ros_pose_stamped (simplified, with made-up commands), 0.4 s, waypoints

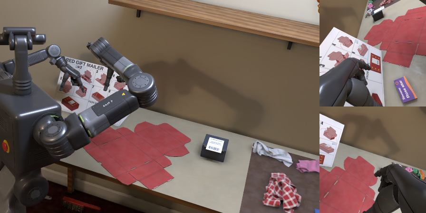R 436 27 373, 0 0 -100, 100 0 0, 72, tips 15 -12 123, 15 105 124, 6 43 75, -10 40 66, -21 39 60. L 448 420 172, -8 -12 -99, -77 63 -1, 72, tips 15 12 123, 15 -105 124, 6 -44 74, -10 -40 66, -21 -39 60. Base. Camera -495 -1154 1114, 63 61 -48, 74 -67 12
right_pose: {position: {x: 0.4355, y: 0.0275, z: 0.3726}, orientation: {x: 0.707, y: 0.707, z: -0.002, w: 0.000}}
right_gripper: {position: 0.0715}
right_thumb: {thumb_x: 0.0151, thumb_y: -0.0123, thumb_z: 0.1230}
right_index: {index_x: 0.0151, index_y: 0.1052, index_z: 0.1238}
right_middle: {middle_x: 0.0060, middle_y: 0.0433, middle_z: 0.0748}
right_ring: {ring_x: -0.0099, ring_y: 0.0397, ring_z: 0.0664}
right_little: {little_x: -0.0215, little_y: 0.0385, little_z: 0.0603}
left_pose: {position: {x: 0.4480, y: 0.4195, z: 0.1723}, orientation: {x: 0.426, y: -0.902, z: 0.035, w: 0.063}}
left_gripper: {position: 0.0720}
left_thumb: {thumb_x: 0.0151, thumb_y: 0.0123, thumb_z: 0.1230}
left_index: {index_x: 0.0149, index_y: -0.1054, index_z: 0.1236}
left_middle: {middle_x: 0.0061, middle_y: -0.0439, middle_z: 0.0743}
left_ring: {ring_x: -0.0098, ring_y: -0.0404, ring_z: 0.0660}
left_little: {little_x: -0.0212, little_y: -0.0386, little_z: 0.0600}
base: {forward: 0.0000, left: 0.0000, turn_left: 0.000}

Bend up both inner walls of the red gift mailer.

right_pose: {position: {x: 0.4355, y: 0.0273, z: 0.3726}, orientation: {x: 0.707, y: 0.707, z: -0.002, w: 0.000}}
right_gripper: {position: 0.0719}
right_thumb: {thumb_x: 0.0149, thumb_y: -0.0120, thumb_z: 0.1231}
right_index: {index_x: 0.0159, index_y: 0.1056, index_z: 0.1242}
right_middle: {middle_x: 0.0063, middle_y: 0.0438, middle_z: 0.0756}
right_ring: {ring_x: -0.0099, ring_y: 0.0398, ring_z: 0.0664}
right_little: {little_x: -0.0210, little_y: 0.0385, little_z: 0.0604}
left_pose: {position: {x: 0.4886, y: 0.3137, z: 0.1143}, orientation: {x: 0.198, y: -0.979, z: 0.048, w: 0.027}}
left_gripper: {position: 0.0721}
left_thumb: {thumb_x: 0.0150, thumb_y: 0.0120, thumb_z: 0.1231}
left_index: {index_x: 0.0148, index_y: -0.1057, index_z: 0.1242}
left_middle: {middle_x: 0.0066, middle_y: -0.0434, middle_z: 0.0744}
left_ring: {ring_x: -0.0097, ring_y: -0.0404, ring_z: 0.0666}
left_little: {little_x: -0.0209, little_y: -0.0384, little_z: 0.0599}
base: {forward: 0.0000, left: -0.0001, turn_left: 0.000}
